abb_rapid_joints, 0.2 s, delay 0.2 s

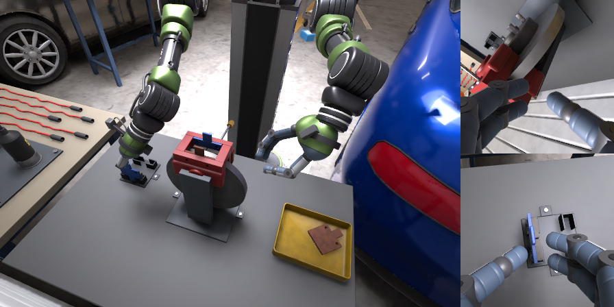R joints -14 16 56 -44 -52 -153, 561 -229 138, -14 -50 -85, -99 8 11, 18, tips 0 -18 145, 12 17 146, -12 17 146. L joints 9 2 96 19 -60 -139, 564 166 282, 17 -68 -72, 80 52 -31, 17, tips 0 18 146, 12 -16 147, -12 -16 147. Torso joints 836. Base. Camera 913 180 675, -64 -18 -74, -31 95 3
T_ROB_R: MoveAbsJ [-14.0,15.8,56.4,-44.3,-52.3,-152.5], vmax, fine, tool0;
T_ROB_R: g_MoveTo 17.8;
T_ROB_R: Set_thumb [0.0,-17.9,144.9];
T_ROB_R: Set_index [11.5,17.0,146.5];
T_ROB_R: Set_middle [-11.5,16.9,146.2];
T_ROB_L: MoveAbsJ [8.8,1.6,96.4,18.9,-60.2,-138.6], vmax, fine, tool0;
T_ROB_L: g_MoveTo 17.1;
T_ROB_L: Set_thumb [0.0,17.9,145.7];
T_ROB_L: Set_index [11.5,-16.5,146.8];
T_ROB_L: Set_middle [-11.5,-16.1,147.0];
Set_torso [836.2];
Set_base [0.0,0.0,0.0];

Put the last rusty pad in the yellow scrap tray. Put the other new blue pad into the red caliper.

T_ROB_R: MoveAbsJ [-11.0,18.8,44.0,-49.8,-43.0,-145.9], vmax, fine, tool0;
T_ROB_R: g_MoveTo 18.1;
T_ROB_R: Set_thumb [0.0,-18.0,144.8];
T_ROB_R: Set_index [11.5,16.9,146.5];
T_ROB_R: Set_middle [-11.5,16.8,146.2];
T_ROB_L: MoveAbsJ [-3.1,9.9,92.4,24.6,-64.0,-159.4], vmax, fine, tool0;
T_ROB_L: Set_thumb [0.0,18.3,145.5];
T_ROB_L: Set_index [11.5,-16.4,146.9];
T_ROB_L: Set_middle [-11.5,-16.0,147.0];
